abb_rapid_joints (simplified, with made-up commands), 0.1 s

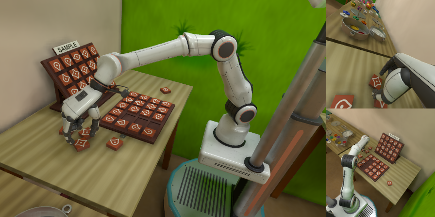R joints -30 28 81 17 46 -60, 633 434 47, 1 2 -100, 50 87 2, 36, tips 21 27 177, 21 106 178, 9 62 106, -14 57 94, -31 55 85. Torso joints 327. Base. Camera 229 924 602, 19 -82 -55, -94 -31 14
MoveAbsJ [-30.0,28.5,81.5,17.4,46.0,-60.0], v10, fine, tool0;
g_MoveTo 35.6;
Set_thumb [21.2,27.0,176.6];
Set_index [21.0,106.1,178.1];
Set_middle [9.1,61.8,105.7];
Set_ring [-14.2,57.0,94.1];
Set_little [-30.6,55.3,84.7];
Set_torso [326.6];
Set_base [0.0,0.0,0.0];

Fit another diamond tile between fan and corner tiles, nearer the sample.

MoveAbsJ [-30.3,29.2,81.7,18.6,44.3,-60.7], v50, fine, tool0;
g_MoveTo 35.1;
Set_thumb [21.3,27.0,176.6];
Set_index [20.9,106.1,178.1];
Set_middle [8.2,61.8,105.4];
Set_ring [-14.3,57.1,93.9];
Set_little [-30.0,55.5,84.4];
